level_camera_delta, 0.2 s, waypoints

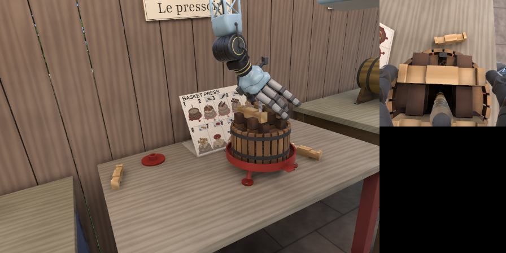R 272 266 894, 54 80 27, 45 0 -89, 141, tips 0 -84 176, 30 116 164, 0 81 179, -30 112 166. Camera 525, -3 34 94, 100 9 0

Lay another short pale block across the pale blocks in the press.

R497493499500500500503t500498500i500508493m500501499r500512491
